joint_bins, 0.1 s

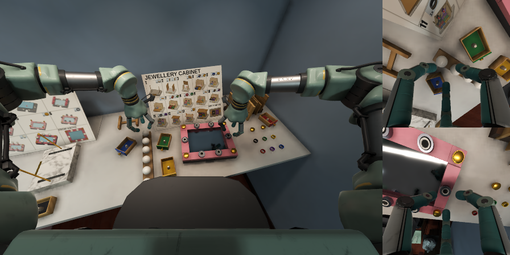R joints 101 37 -112 106 -114 89 -44, 488 -191 905, 2 -4 -100, -9 -100 4, 43, tips 0 -29 147, 26 15 147, -26 15 147. L joints 104 41 -116 100 -106 84 -71, 507 233 909, 0 -1 -100, -21 -98 1, 44, tips 0 30 146, 26 -15 147, -26 -15 147. Torso joints 350. Base. Head 0 50. Camera 103 0 1380, 64 0 -77, 0 -100 0

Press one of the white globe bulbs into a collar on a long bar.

128 128 128 128 128 128 128 78 128 128 128 128 128 128 128 128 128 126 128 128 127 127 127 129 79 128 128 128 128 128 128 128 128 128 128 128 128 128 128 128
